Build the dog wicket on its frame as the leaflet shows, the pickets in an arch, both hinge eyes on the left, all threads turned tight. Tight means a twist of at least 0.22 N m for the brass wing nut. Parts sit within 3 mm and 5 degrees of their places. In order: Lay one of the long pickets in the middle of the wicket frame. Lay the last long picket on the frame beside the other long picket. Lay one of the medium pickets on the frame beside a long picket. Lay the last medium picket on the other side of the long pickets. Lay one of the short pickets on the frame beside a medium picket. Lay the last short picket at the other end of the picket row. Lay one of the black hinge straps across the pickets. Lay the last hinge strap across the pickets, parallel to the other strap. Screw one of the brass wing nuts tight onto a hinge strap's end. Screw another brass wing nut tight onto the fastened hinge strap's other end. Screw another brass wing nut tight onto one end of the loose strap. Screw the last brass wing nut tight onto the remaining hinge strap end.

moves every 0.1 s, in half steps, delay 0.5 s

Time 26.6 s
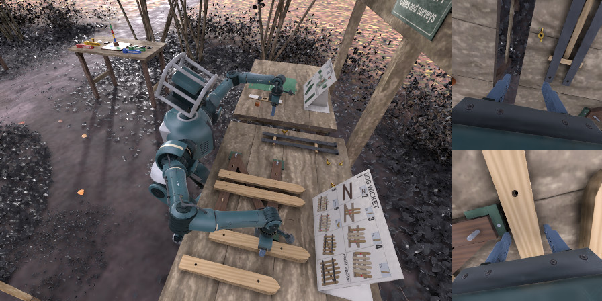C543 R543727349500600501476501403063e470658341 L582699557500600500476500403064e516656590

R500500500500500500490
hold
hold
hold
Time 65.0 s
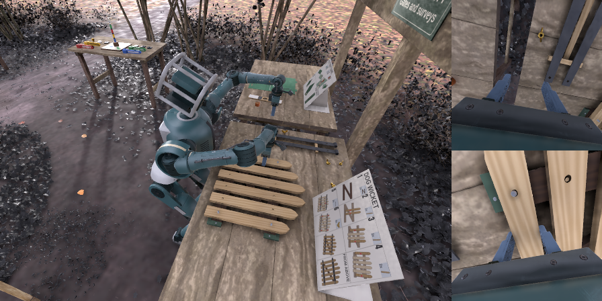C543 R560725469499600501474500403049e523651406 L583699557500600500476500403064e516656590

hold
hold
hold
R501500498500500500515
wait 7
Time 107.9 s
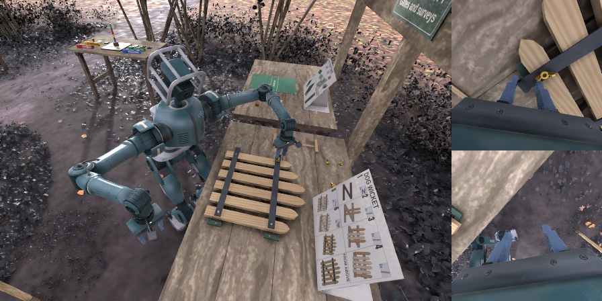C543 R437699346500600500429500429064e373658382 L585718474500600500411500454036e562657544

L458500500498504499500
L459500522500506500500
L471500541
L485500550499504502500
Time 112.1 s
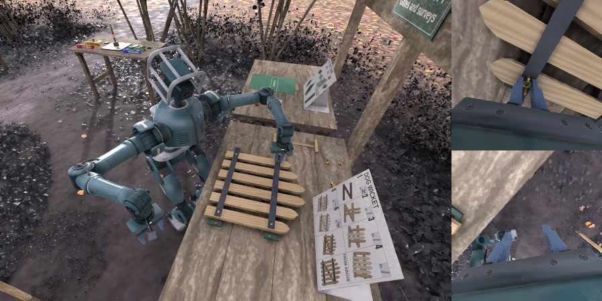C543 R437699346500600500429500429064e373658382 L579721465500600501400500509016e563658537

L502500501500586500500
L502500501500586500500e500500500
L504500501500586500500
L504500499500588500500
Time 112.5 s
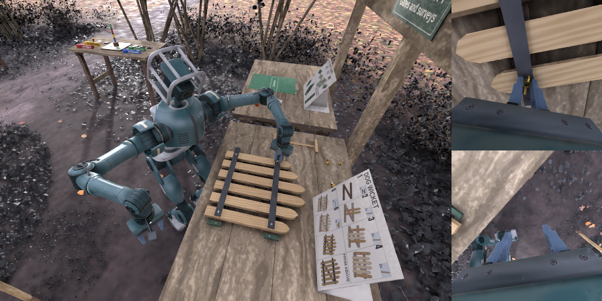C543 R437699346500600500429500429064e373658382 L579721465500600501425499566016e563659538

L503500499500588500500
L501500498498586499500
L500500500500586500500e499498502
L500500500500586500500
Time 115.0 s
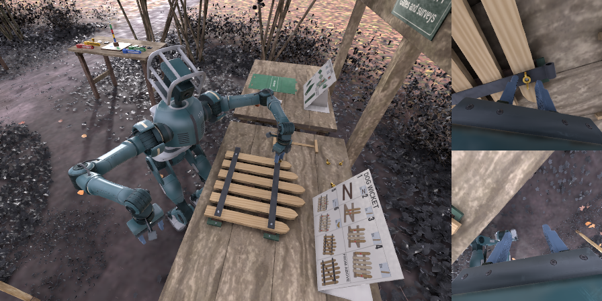C543 R437699346500600500429500429064e373658382 L579716465500600500571500571036e563661538

hold
B500500499
B499499492
B498498477
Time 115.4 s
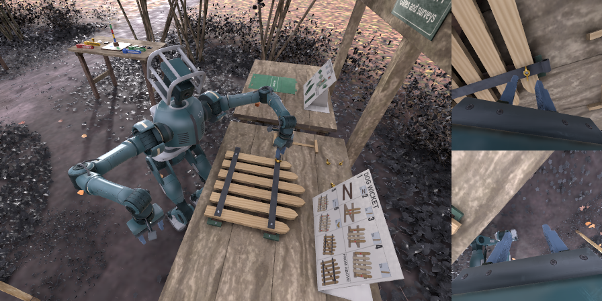C543 R437699346500600500429500429064e373658382 L579708465500600500571500571036e563656538

B497498461
B497497448
B496496438
B495495431
B495496429
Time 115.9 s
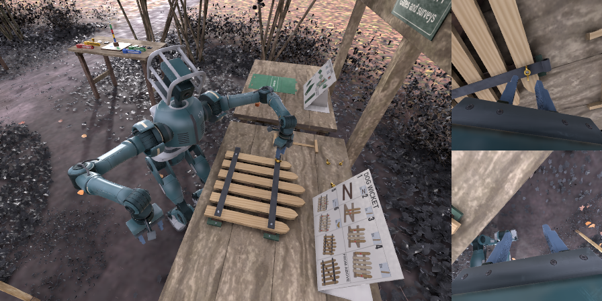C543 R436699346500600500429500430064e372658382 L579708464500600500571500570036e563656537

B495496432
B495496439
B496497449
B497498463
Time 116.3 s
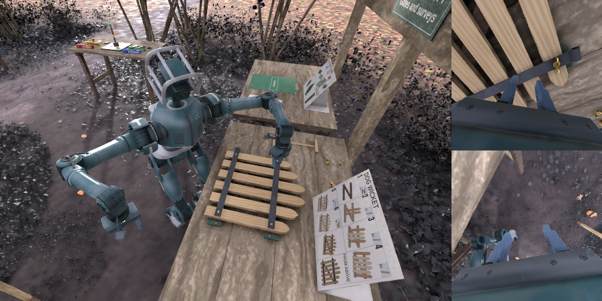C543 R412699348500600500419500441064e354658393 L571708444500600500581500559036e565656518

B499499478
B500500490
B501501487
B502503472
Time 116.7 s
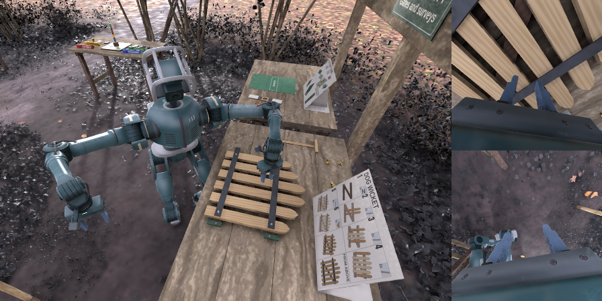C543 R378699357500600500409500459064e331658413 L553708419500600500591500541036e563656493

B503505454
B504507441
B504508435
B504508434
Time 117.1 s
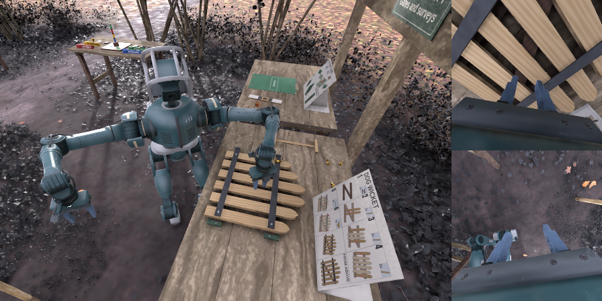C543 R366699362500600500406500466064e324658422 L546707410500600500594500534036e561656483

B504508438
B504507447
B503505461
B502502478
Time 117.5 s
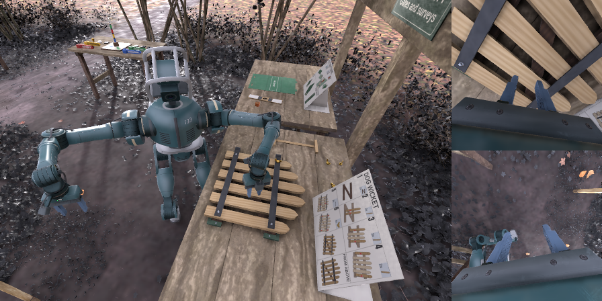C543 R352699371500600500402500478064e317658435 L536707396500600500597500522036e560656467

hold
hold
hold
hold
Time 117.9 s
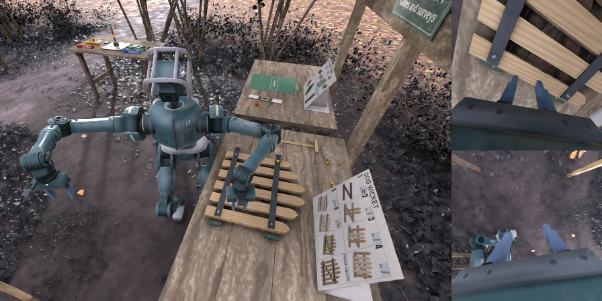C543 R333699387500600500400500496064e311658457 L519707378500600500600500504036e556656443

hold
L515500511502480501500
L534500524504456501500
L553500537506432502500
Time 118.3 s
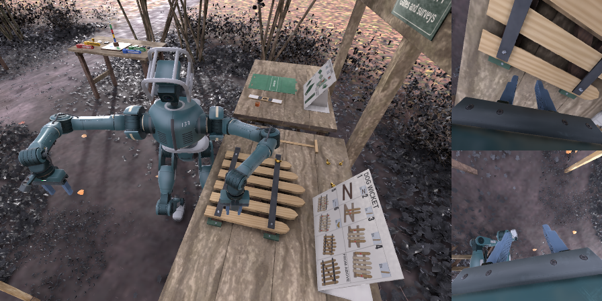C543 R329699391500600500400500500064e310658462 L514707375500600500600500500036e554656438

L563500545508416503500
L569500551509408503500
L571500552507404504500e539510566
L572500550506402506500
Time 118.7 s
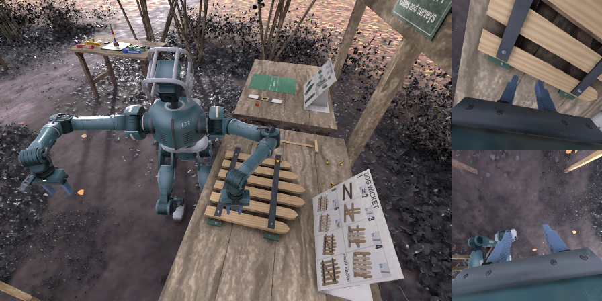C543 R329699391500600500400500500064e310658461 L516707376500600501600500506036e555656439

L570500549506402508500
L570500549504404508500
L571500547501404509500
L571500547499402508500
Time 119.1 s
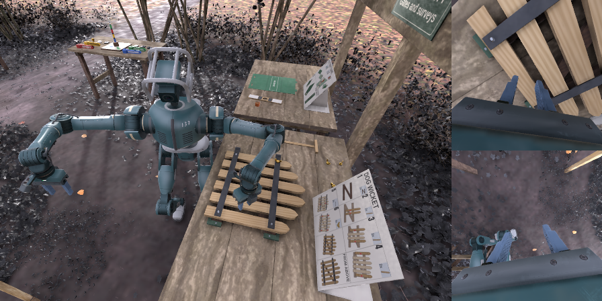C543 R329699391500600500400500500064e310658461 L528707385496600505580500560036e563659450

L572500548499402508500
L573500546497404508500
L574500544497404508500
L576500545496402507500
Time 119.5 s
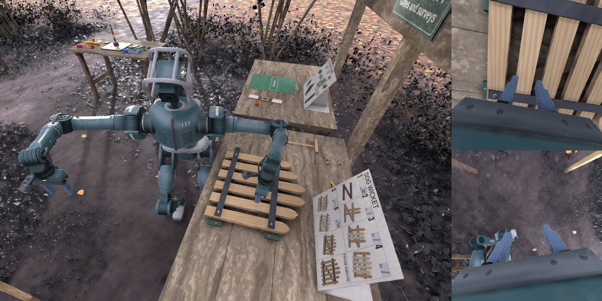C543 R329699391500600500400500500064e310658461 L544708396488599502520500598036e570663466

L575500547494402504500e493542570
L577500547492402504500
L577500545492404504500
L581500549494404500500
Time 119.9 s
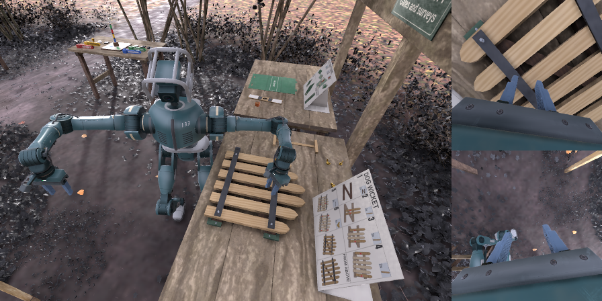C543 R329699391500600500400500500064e310658461 L559708406484598490449500586036e574671484

L581500549492402497500e486530540
L580500550492402497500
L580500550492404497500
L584500552494404494500e494506519
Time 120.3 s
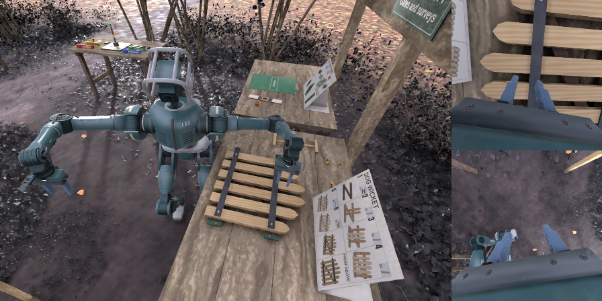C543 R329699391500600500400500500064e310658461 L575707416492597476405500530036e573680499

L587498549494406494500e498504506
L591500535496424494500e504496489
L595500520499446496500
L591500499501472498500
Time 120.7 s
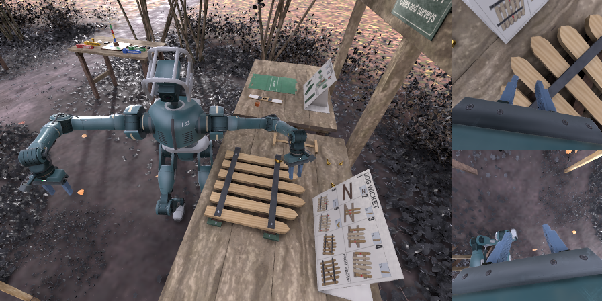C543 R329699391500600500400500500064e310658461 L593708427512595472409500459036e570685508

L587500485501490498500
L586500478501498498500
L584500476
L584502476
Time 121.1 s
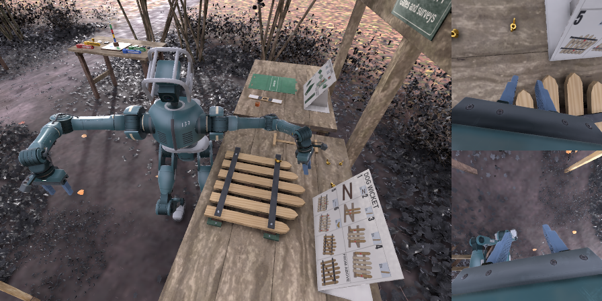C543 R329699391500600500400500500064e310658461 L612707437532593483453500412036e570686510

L580510476
L559534482
L536558487
L517562493
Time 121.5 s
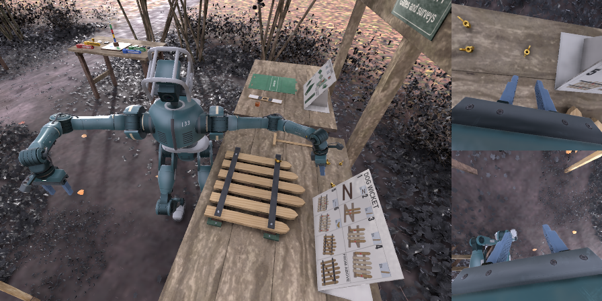C543 R329699391500600500400500500064e310658462 L631708435534593488466501406036e573679501

L504552495
L499530497498500499500
hold
hold
